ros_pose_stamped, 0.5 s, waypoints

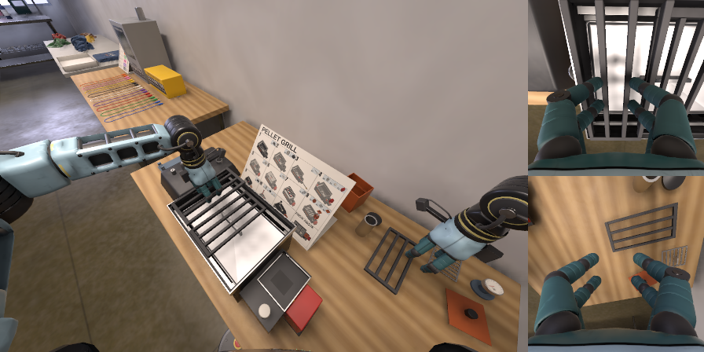R 293 -390 213, 0 0 -100, 51 -86 0, 44, tips 19 -30 131, 19 31 131, -19 31 131, -19 -30 131. L 490 176 204, 3 -4 -100, -72 -70 1, 33, tips 19 24 130, 19 -25 131, -19 -24 131, -19 25 131. Base. Head 0 47. Camera 134 -1 661, 68 0 -73, 0 -100 0
right_pose: {position: {x: 0.2925, y: -0.3902, z: 0.2126}, orientation: {x: 0.965, y: 0.263, z: 0.002, w: 0.001}}
right_gripper: {position: 0.0444}
right_thumb: {thumb_x: 0.0187, thumb_y: -0.0300, thumb_z: 0.1306}
right_index: {index_x: 0.0186, index_y: 0.0305, index_z: 0.1308}
right_middle: {middle_x: -0.0186, middle_y: 0.0306, middle_z: 0.1308}
right_ring: {ring_x: -0.0186, ring_y: -0.0303, ring_z: 0.1310}
left_pose: {position: {x: 0.4903, y: 0.1756, z: 0.2042}, orientation: {x: 0.921, y: -0.388, z: 0.022, w: 0.012}}
left_gripper: {position: 0.0328}
left_thumb: {thumb_x: 0.0187, thumb_y: 0.0245, thumb_z: 0.1304}
left_index: {index_x: 0.0186, index_y: -0.0245, index_z: 0.1307}
left_middle: {middle_x: -0.0186, middle_y: -0.0245, middle_z: 0.1309}
left_ring: {ring_x: -0.0186, ring_y: 0.0246, ring_z: 0.1308}
base: {forward: 0.0000, left: 0.0000, turn_left: 0.000}
head: {pan: 0.001, tilt: 0.820}

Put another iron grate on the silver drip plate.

right_pose: {position: {x: 0.2922, y: -0.3907, z: 0.2126}, orientation: {x: 0.965, y: 0.263, z: 0.008, w: 0.004}}
right_gripper: {position: 0.0445}
right_index: {index_x: 0.0186, index_y: 0.0306, index_z: 0.1308}
right_middle: {middle_x: -0.0186, middle_y: 0.0309, middle_z: 0.1308}
right_ring: {ring_x: -0.0186, ring_y: -0.0306, ring_z: 0.1310}
left_pose: {position: {x: 0.4891, y: 0.1789, z: 0.1933}, orientation: {x: 0.921, y: -0.387, z: 0.035, w: 0.019}}
left_gripper: {position: 0.0180}
left_thumb: {thumb_x: 0.0186, thumb_y: 0.0036, thumb_z: 0.1230}
left_index: {index_x: 0.0186, index_y: 0.0074, index_z: 0.1158}
left_middle: {middle_x: -0.0186, middle_y: 0.0077, middle_z: 0.1163}
left_ring: {ring_x: -0.0186, ring_y: -0.0073, ring_z: 0.1163}
base: {forward: 0.0002, left: -0.0003, turn_left: 0.000}
